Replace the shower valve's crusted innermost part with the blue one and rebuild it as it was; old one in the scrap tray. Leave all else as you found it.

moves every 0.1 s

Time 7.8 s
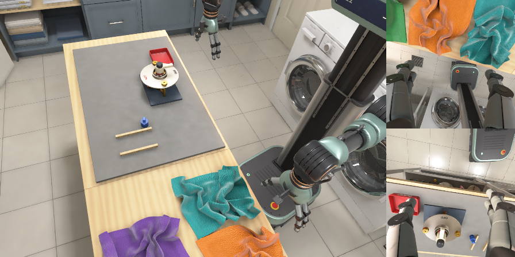C551 R524684516500600500555500416126t500425646i512574647m488574647e565578565 L574686334500600500445500584126t500575645i512426647m488426647e640635378

R502498500t500501500i500499500m500499500 L501499500
R500499500500505500500t500509500i500491500m500491500 L499495499499500501500
R498500500500512500500t500512500i500488500m500488500 L496488496498500503500
R495501499500522500500t500511500i500489500m500489500 L493478494496500507500
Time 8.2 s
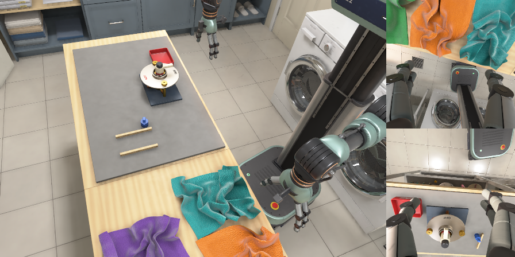C551 R523684516500600500545500411112t500435646i512564647m488564647e567582566 L572683333497600498445500584126t500575645i512426647m488426647e640635378

R492501497500533500500t500508499i500490499m500490499 L489469491494500509500
R488501496500542501500t500507500i500489500m500489500 L487461490493500511500
R484499495501547501500t500506500i500489500m500489500 L486454489492500513500
R481496494500549500500t500506500i500488500m500488500 L488451490491500513500
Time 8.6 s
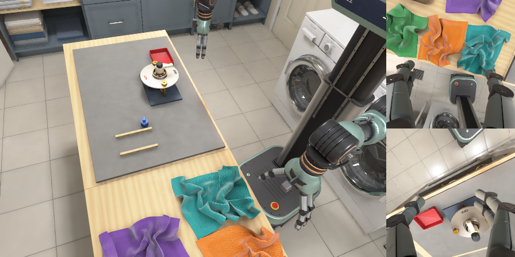C551 R517685514500600500487500401092t500443646i512552647m488552647e573597564 L566667329481597488445500584126t500575645i512426647m488426647e640635377

R479492493500550500500t500507500i500489500m500489500 L490451492491500513500
R477487493500551500500t500508500i500489500m500489500 L492450494491500513500
R477481493501549501500t500508500i500495500m500495500 L495451495491500513500
R476475493501550501500t500508500i500495500m500495500 L497451497492500513500
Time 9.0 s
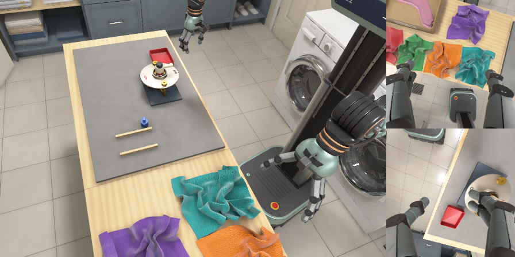C551 R508680512500600500431500428074t500450646i512541647m488541647e571605558 L562648327465591477445500584126t500575645i512426647m488426647e640635378

R476471493500550501500t500509500i500496500m500496500 L500454498492500512500
R476468493500550500500t500504500i500499500m500499500 L501462499494500510500
R477466493500550500500t500511499i500489499m500489499 L502472500495500507500
R479465493500550501500t500503500i500499500m500499500 L502483500497500504500
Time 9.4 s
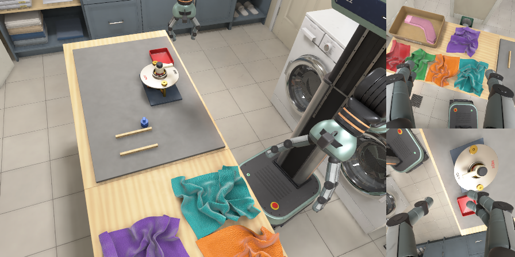C551 R496666509500600500400500501058t500461646i512535647m488535647e565607552 L561631326452582468445500584126t500575645i512426647m488426647e640635377

R481465494501551501500t500512498i500490498m500490498
R484468495500547500500t500499500i500503500m500503500
R487470495500545500500
R491474497500537500500
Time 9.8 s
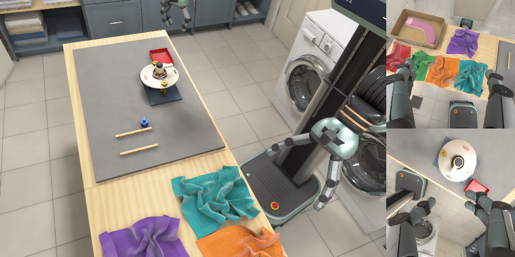C551 R489653507500600500422500562056t500462645i512535646m488535646e558607546 L561631326452581468445500584126t500575645i512426647m488426647e640635378

R494478498500527500500
R497485499500516501500 L502499500
Ri500501500m500501500
hold
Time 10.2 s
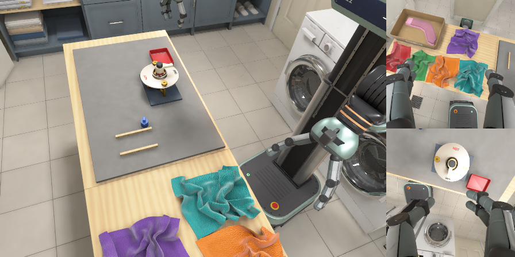C551 R487649507500600500436500576058t500461645i512537646m488537646e556606545 L561631326452581468445500584126t500575645i512426647m488426647e640635378

hold
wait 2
R503498500 L502499499
L503499499
R503498500
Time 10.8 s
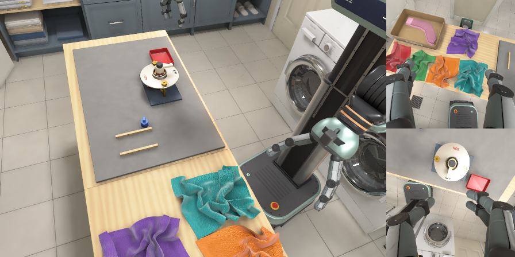C551 R487649507500600500435500576059t500461645i512537646m488537646e556606545 L562631326452581468445500584126t500575645i512426647m488426647e640635377

hold
L502499500
hold
B504501498
B514506493
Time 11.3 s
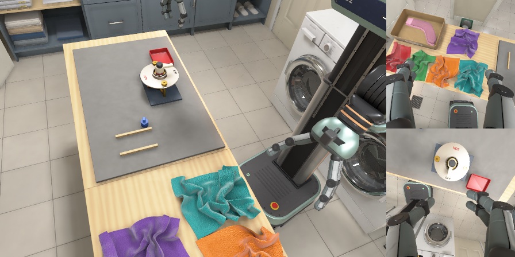C551 R488649507500600500436500576059t500461645i512537646m488537646e556606545 L561630326451581468445500584126t500575645i512426647m488426647e640635377

B528512486
B541517479
B550519475
B553520474
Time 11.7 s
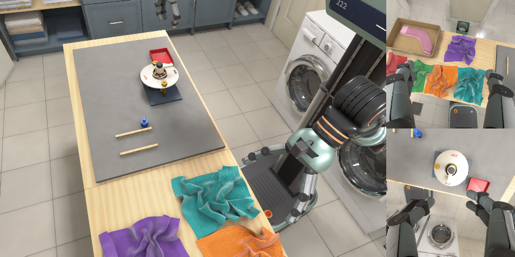C551 R480648501499600500440500580059t500461645i512537646m488537646e551606536 L543630316450581471451500587126t500575645i512426647m488426647e626635364

B548519476
B540516480
R506497505500500500500 B526510487
R508496506 B511504494
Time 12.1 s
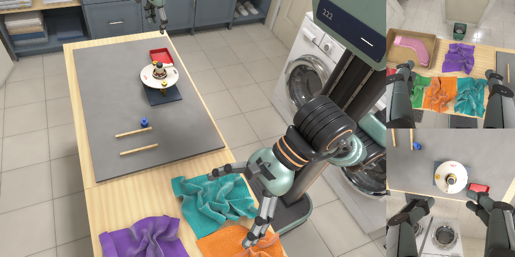C551 R471649496501600501444500583059t500461645i512537646m488537646e546605528 L524631308449582474455500589126t500575645i512426647m488426647e610635352

hold
hold
hold
hold
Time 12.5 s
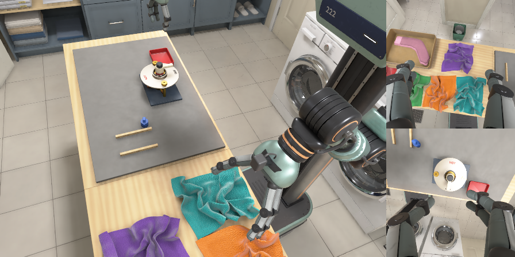C551 R474648499500600500444500583059t500461645i512537646m488537646e546605528 L527630311448581474455500589126t500575645i512426647m488426647e610635352

hold
hold
hold
hold
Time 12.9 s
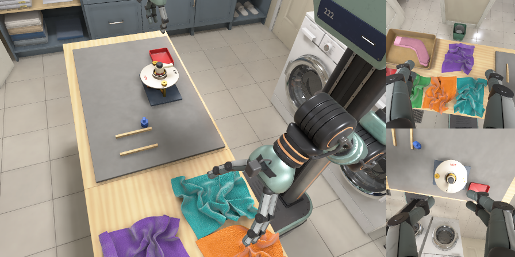C551 R472649497500600500444500583059t500461645i512537646m488537646e545606527 L525631309448582474455500589126t500575645i512426647m488426647e610635351

hold
hold
R501501499 L501501499
R501505498e499509497 L500506498e499506499
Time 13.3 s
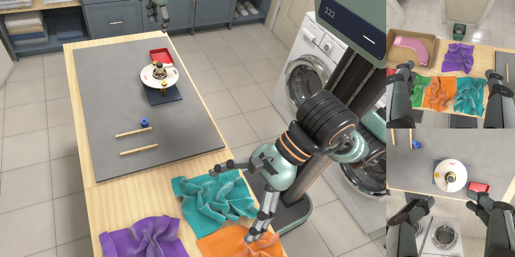C551 R473649498500600500444500583059t500461645i512537646m488537646e545606527 L526631310448581474455500589126t500575645i512426647m488426647e610635351

R501512498e499515498 L501513498e499513499
R502518499e499521498 L502519499e499519500
R502523501e500524497 L502524500e501522501
R502525501e500525497 L502526500e502523502
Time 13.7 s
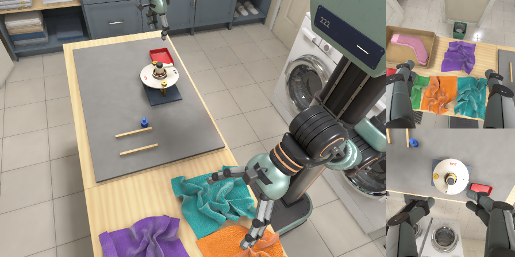C551 R473657497500600500444500583059t500461645i512537646m488537646e545613527 L526638309448582474455500589126t500575645i512426647m488426647e610643352

R502523500e500524497 L502523500e500522501
R502520499e499523498 L501520500e499521500
R502519499e499523498 L501520499e498521500
R502519499e499523498 L501520499e499521499
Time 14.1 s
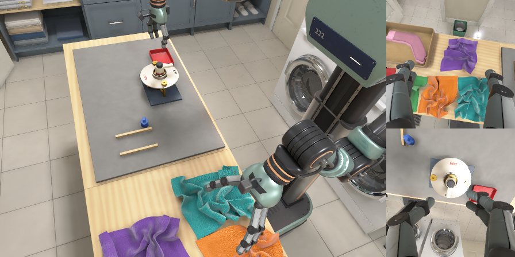C551 R473667497500600500444500583059t500461645i512537646m488537646e546623527 L526649310448582474455500589126t500575645i512426647m488426647e610652352

R502521500e499524498 L502522499e500522500
R502520500e499523498 L502520500e499521500
R502520500e499523498 L502520500e499521500
R501519500e499523498 L501519500e499521500
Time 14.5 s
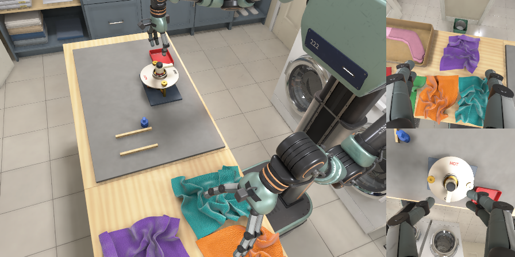C551 R473677497500600500444500583059t500461645i512537646m488537646e546632527 L526658310448581474455500589126t500575645i512426647m488426647e610661352

R501519500e499523498 L501521499e499521499
R502517499e498522498 L501518499e498520499
R502513499e498519499 L502513499e496518498
Re498512499 L502507500e497511499
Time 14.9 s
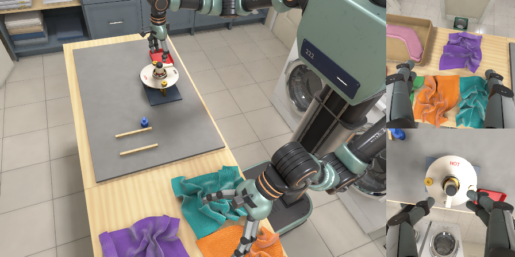C551 R473684497500600500444500583059t500461645i512537646m488537646e545640527 L526665310448581474455500589126t500575645i512426647m488426647e610669351

hold
hold
R502500500
hold
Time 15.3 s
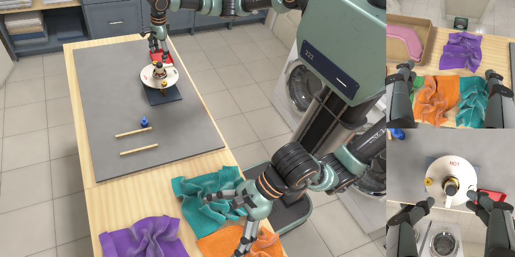C551 R473683497500600500444500583059t500461645i512537646m488537646e545641527 L526665310448581474455500589126t500575645i512426647m488426647e610670351

Rt500502500i500498500m500498500
R502501500t500505500i500495500m500495500
R502504501
R502508501t500505500i500495500m500495500
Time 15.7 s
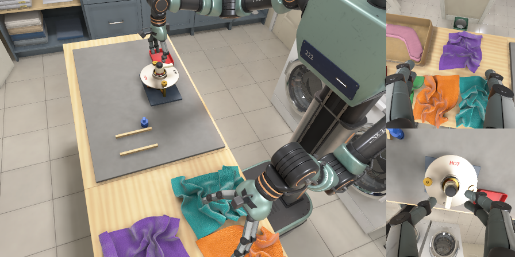C551 R473685498500600500444500583051t500465645i512533646m488533646e545641527 L526666310448581474455500589126t500575645i512426647m488426647e610670351

R502511501500501500500t500505500i500495500m500495500
R502513500t500505500i500495500m500495500
R502515499t500505500i500495500m500495500
R501514499t500505500i500495500m500495500
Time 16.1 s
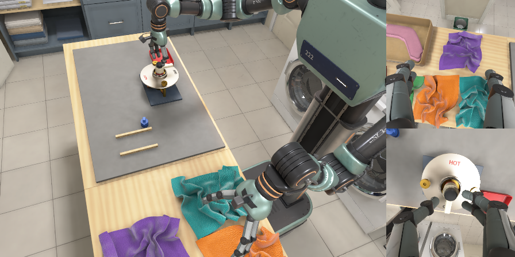C551 R473691498500600500445500584040t500471646i512528646m488528646e546644526 L526666310448581474455500589126t500575645i512426647m488426647e610670351

R502513500t500505500i500495500m500495500
R502511500t500505500i500495500m500495500
R502508500t500505500i500495500m500495500
R501504500t500505500i500495500m500495500
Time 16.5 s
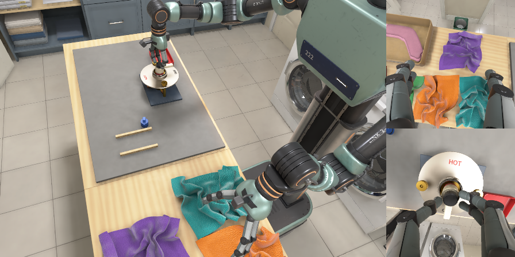C551 R473695498500600500445500584030t500476645i512523646m488523646e547646525 L526666310448581474455500589126t500575645i512426647m488426647e610670351

Rt500505500i500495500m500495500
Rt500505500i500495500m500495500
Rt500499500i500495500m500495500
Ri500500499m500495500
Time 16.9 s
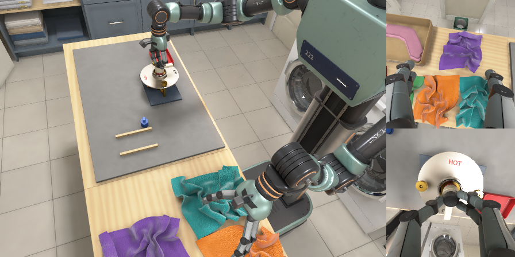C551 R473696498500600500445500584023t500478646i512519647m488517647e547646525 L526666310448581474455500589126t500575645i512426647m488426647e610670351

Rm500495500
Ri500501500m500495500
Rt500507498i500495499m500497499
R502499499500499500500t500516494i500489497m500492496
R502499499500497500500t500523490i500483494m500486493
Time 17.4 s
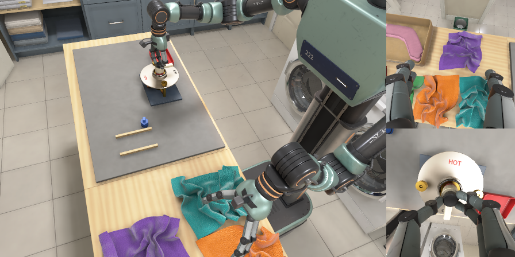C551 R473696498500600500445500583019t500480645i512517646m488514647e547646525 L526666310448581474455500589126t500575645i512426647m488426647e610670351

R501498500500491500500t500522491i500483494m500485493
R501497500500484501500t500516494i500486495m500488495
R501497500500470501500t500518493i500485495m500487495
R502497500500454500500t500516494i500487496m500488496
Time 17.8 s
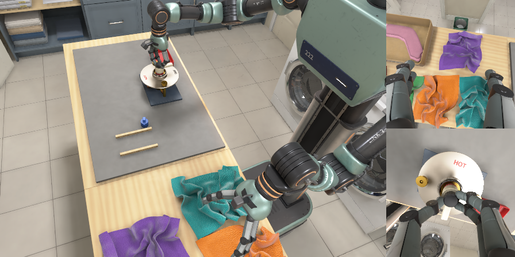C551 R473696498500600500426500567017t500481645i512517646m488514646e548646525 L526666310448582474455500589126t500575645i512426647m488426647e610670351

R501497500500446500500i500487495
R501497499500442500500m500488495
R502497499500442500500
R502497499500442500500
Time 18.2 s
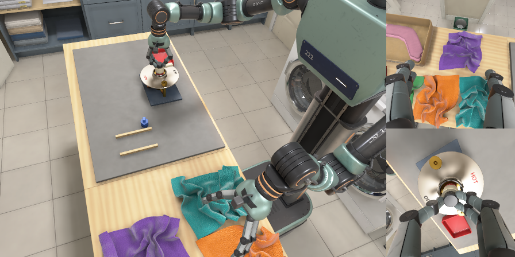C551 R473696498500600500400500495017t500481645i512517646m488514646e548646525 L526666310448582474455500589126t500575645i512426647m488426647e610670351

R502497499500441500500
R502496499500443500500
R502496499500442500500t500517493i500486495
R503496500500442500500t500519492i500484494m500486494
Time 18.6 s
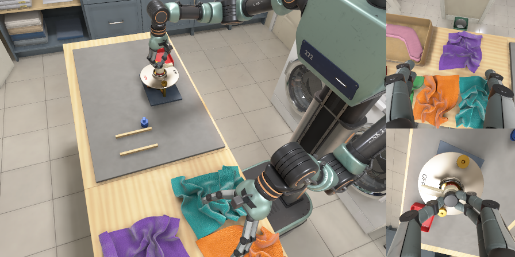C551 R473696498500600500437500423017t500481645i512517646m488514646e548646525 L525666310448582474455500589126t500575645i512426647m488426647e610670351

R503496500500441500500t500522490i500482493m500484493
R503496500500441500500t500523489i500481492m500483492
R503496500500442500500
R503495500500442500500
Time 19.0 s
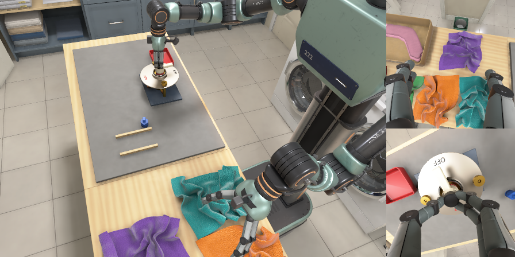C551 R473696498500600500504500400017t500481645i512517646m488514646e548646525 L525666310448582474455500589126t500575645i512426647m488426647e610670351

R503495500500441500500i500480492
R503495500500442500500
R503495501500441500500
R503495501500441501500
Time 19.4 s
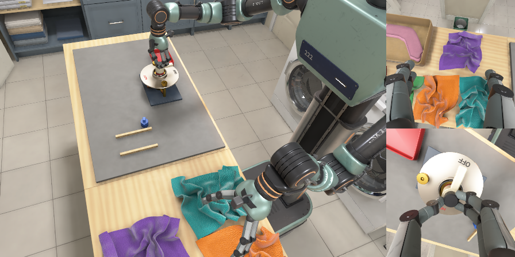C551 R473696497501600499583499444016t500481645i512516646m488514646e547646525 L525666310448582474455500589126t500575645i512426647m488426647e610670351

R503495501500441501500
R503494501501442501500
R503494501501458500500
R502495502501480500500
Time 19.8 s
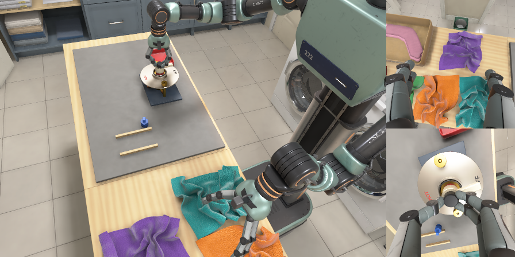C551 R473696497500600500599500516017t500481645i512516646m488513646e548646525 L525666310448582474455500589126t500575645i512426647m488426647e610670351

hold
hold
R502496502500502500500t500520491i500482492m500484493
R502498502500505500500t500509497i500492497m500493497
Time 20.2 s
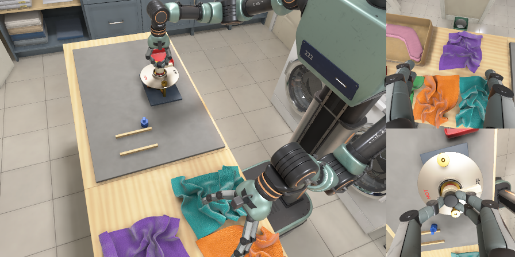C551 R473696497500600500598500520016t500481645i512516646m488513646e548646525 L525666310448582474455500589126t500575645i512426647m488426647e610670351

R502498502500513500500t500499500i500501500m500501500
R502498501501524500500t500498500i500502500m500502500
R502498501501539500500t500498500i500503500m500503500
R502498501501550500500t500497500i500504500m500504500
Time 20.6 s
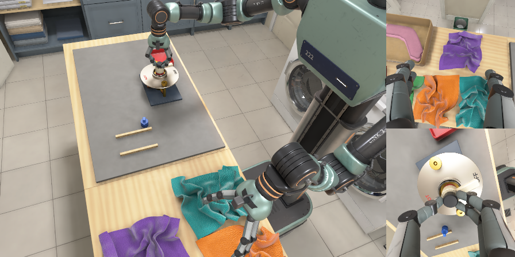C551 R473696498500600500599500488022t500478645i512518646m488516646e547646525 L526666310448582474455500589126t500575645i512426647m488426647e610670352

R502498501500556500500t500495500i500507500m500509500
R502499500500557500500t500494500m500510500
R502499500500557500500t500497500m500506500
R501499499500557500500t500501500
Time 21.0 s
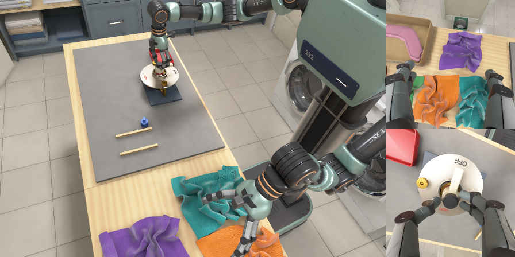C551 R473696498500600500560500420035t500472645i512524646m488525647e548646525 L526666310448581474455500589126t500575645i512426647m488426647e610670352

R501498500500556500500t500501500
R501498500500557500500t500501500
R502498500501557500500
R502499499501556500500
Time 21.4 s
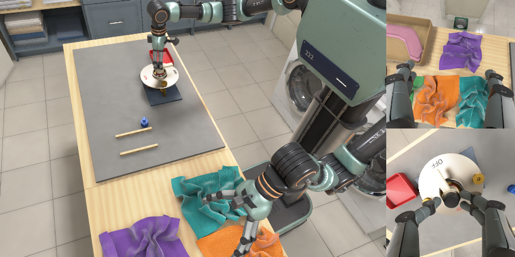C551 R473696498500600500485500401034t500474645i512525646m488525647e547646525 L526666310448582474455500589126t500575645i512426647m488426647e610670351

R502499499500556500500
R501499500500557501500
R501498500500556500500
R502498500500557500500
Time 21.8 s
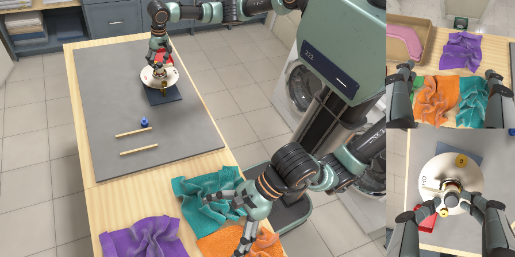C551 R473696498500600500418500442034t500474645i512525646m488525647e547646525 L526666310448581474455500589126t500575645i512426647m488426647e610670351

R502498499500556500500
R502499500500557500500
R501499500500556500500
R501499500500557500500
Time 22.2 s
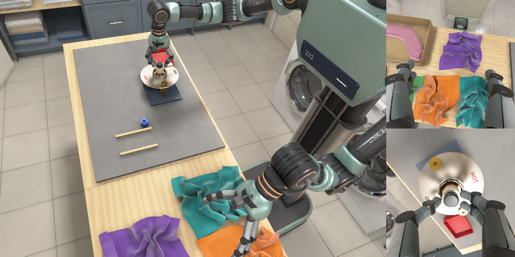C551 R473696498500600500402501518034t500474645i512525646m488525647e547646525 L526666310448581474455500589126t500575645i512426647m488426647e610670351

R502498499500557500500
R502498499500556500500
R502498500501556500500
R501499500501556500500
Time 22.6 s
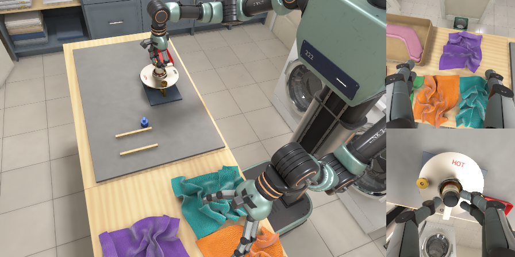C551 R473696498501600500445500583034t500474645i512525646m488525647e547646525 L526666310448581474455500589126t500575645i512426647m488426647e610670351

R501499500500557500500
R501499500500556501500
R502498500500556500500
R502498500500557500500
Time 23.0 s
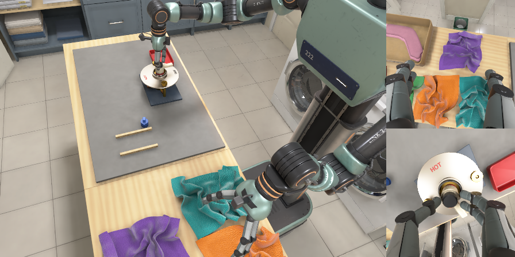C551 R473696498500600500522500597034t500474645i512525646m488525647e548646525 L526666310448582474455500589126t500575645i512426647m488426647e610670351

R502498500500556500500
R502499500501552500500
R501499499501535500500
R501499499
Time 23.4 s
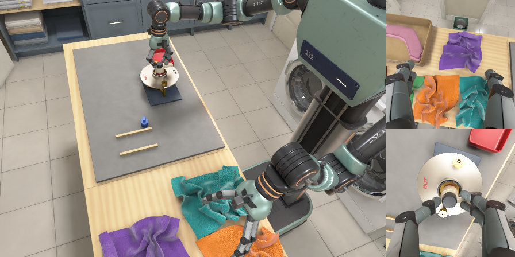C551 R473696498500600500577500564034t500474645i512525646m488525647e547646525 L526666310448581474455500589126t500575645i512426647m488426647e610670351

R502498499500502500500
R502498500
Rt500504500i500496500m500496500
Rt500505500m500495500
